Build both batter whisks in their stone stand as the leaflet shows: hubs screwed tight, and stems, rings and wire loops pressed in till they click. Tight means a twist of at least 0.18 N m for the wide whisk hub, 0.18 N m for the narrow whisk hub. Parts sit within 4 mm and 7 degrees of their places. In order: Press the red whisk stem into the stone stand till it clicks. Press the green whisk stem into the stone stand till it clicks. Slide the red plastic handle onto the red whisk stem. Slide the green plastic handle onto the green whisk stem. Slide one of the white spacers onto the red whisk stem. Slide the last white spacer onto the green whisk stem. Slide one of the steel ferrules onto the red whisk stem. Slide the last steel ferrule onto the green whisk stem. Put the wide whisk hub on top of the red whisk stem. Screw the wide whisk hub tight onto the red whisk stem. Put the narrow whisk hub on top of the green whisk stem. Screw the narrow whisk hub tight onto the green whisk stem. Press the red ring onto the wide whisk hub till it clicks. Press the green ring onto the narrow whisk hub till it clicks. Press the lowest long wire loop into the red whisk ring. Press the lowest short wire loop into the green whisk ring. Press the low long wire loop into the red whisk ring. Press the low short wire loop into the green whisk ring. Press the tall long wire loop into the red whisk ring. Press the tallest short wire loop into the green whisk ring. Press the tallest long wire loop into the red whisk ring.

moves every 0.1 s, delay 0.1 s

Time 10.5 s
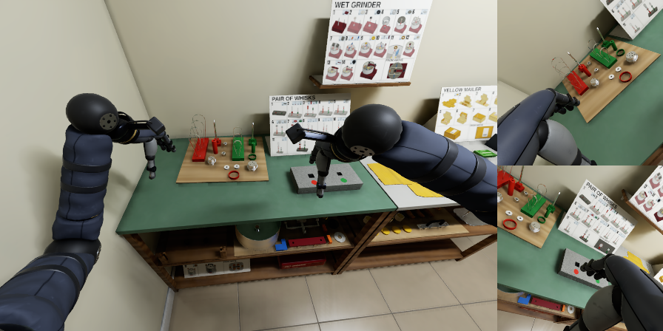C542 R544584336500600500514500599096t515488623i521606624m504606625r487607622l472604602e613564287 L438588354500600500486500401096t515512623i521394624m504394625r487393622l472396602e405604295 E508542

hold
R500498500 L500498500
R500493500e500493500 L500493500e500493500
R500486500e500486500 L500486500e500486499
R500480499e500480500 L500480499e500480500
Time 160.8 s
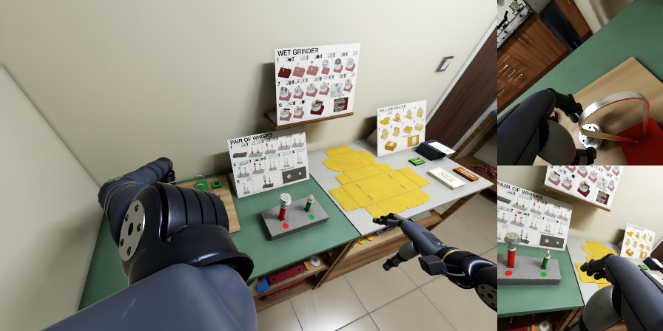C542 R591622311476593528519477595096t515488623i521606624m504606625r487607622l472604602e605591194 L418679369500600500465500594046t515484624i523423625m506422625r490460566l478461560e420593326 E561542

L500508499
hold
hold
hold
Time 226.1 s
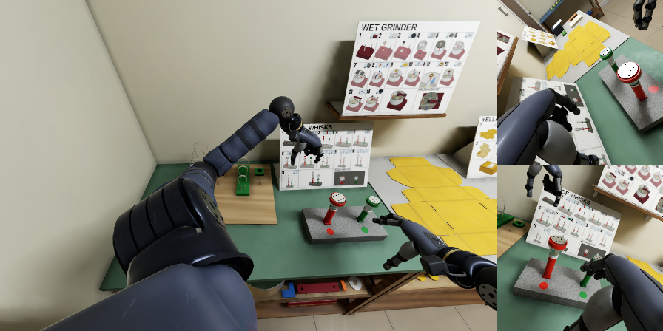C542 R591622311476593528518477595096t515488623i521606624m504606625r487607622l472604602e605590194 L548609380501600503400501494046t515495625i515412626m506457574r490460566l479461559e465599349 E561542

L446498505503501501500t500499500i501500500m500499500r499500500l500500501
L446499505503501501500t501484499i501513499m500500498r500500499l500500499
L446499506503501501500t500503500i500494500m500500501r500500501l500500501
L446500506503501501500
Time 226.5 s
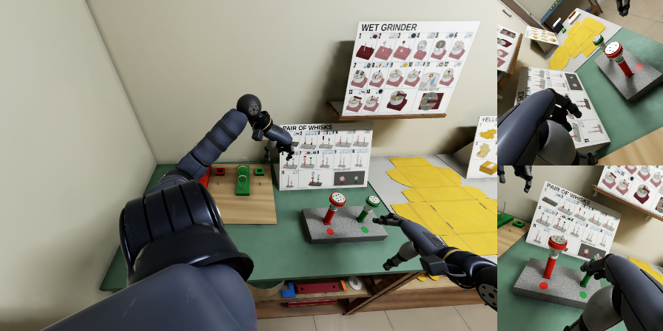C542 R591622311476593528518476595096t515488623i521606624m504606625r487607622l472604602e605590194 L524607382501600509400501496033t515486625i516421625m506456573r490460565l478461559e448601342 E561542

L445500506503501501500
L445500506503501501500
L446500506504501501500
L446501505504501501500e478501481
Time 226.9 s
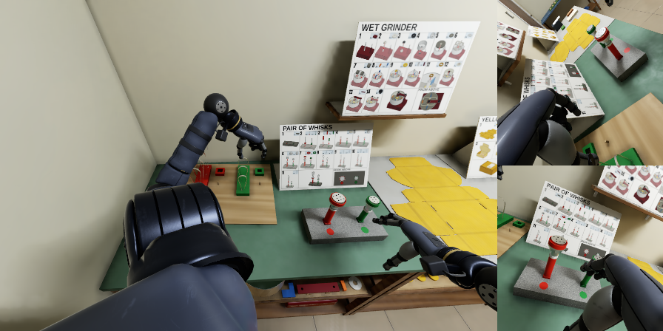C542 R591622311476593528518477595096t515488623i521606624m504606625r487607622l472604602e605590194 L501607385501599514400501497043t515493625i515414626m506457575r490460566l478461560e439606333 E561542

L445501505503501501500e472493481
L444501506503501501500e471489481
L445502506503501501500e474490481
L446503506503500501500e476489482
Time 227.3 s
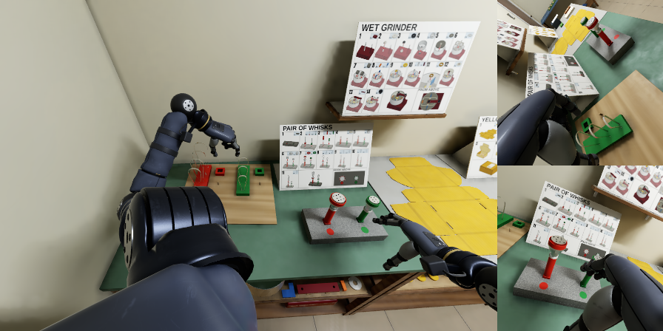C542 R591622311476593528518476595096t515488623i521606624m504606625r487607622l472604602e605590194 L477607388501598520400501499043t515493625i515414626m506457575r490460566l478461560e428604324 E561542

L447505506503500501500e481492483
L448510506503501501500
L450518505502501501500
L458524504502500501500
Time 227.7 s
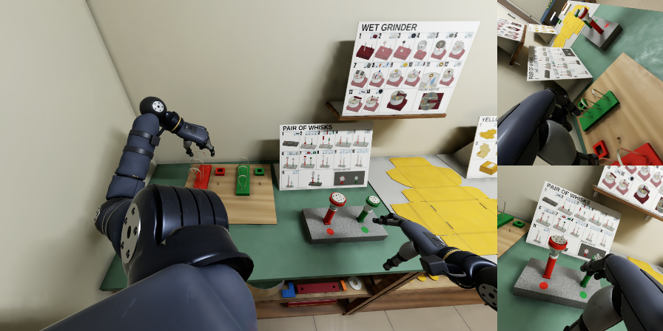C542 R591622311476593528518476595096t515488623i521606624m504606625r487607622l472604602e605590195 L454610391501597524400501500043t515493625i515414626m506457575r490460566l478461560e420601317 E561542

L475529502
L490527501501500500500
L497516500
hold
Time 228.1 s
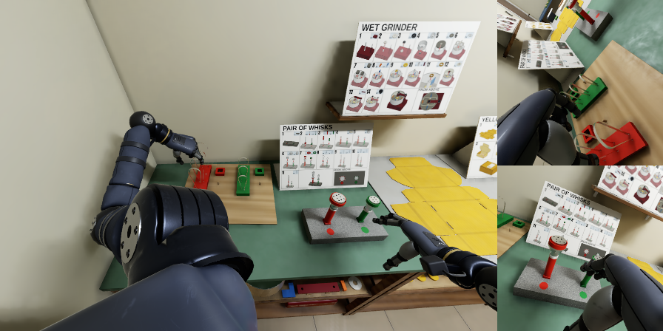C542 R591622311476593528518477595096t515488623i521606624m504606625r487607622l472604602e605590194 L444622392501597526400501500043t515493625i515414626m506457575r490460566l478461560e419604312 E561542

L501500500500500501500
hold
L500502500
L501512500
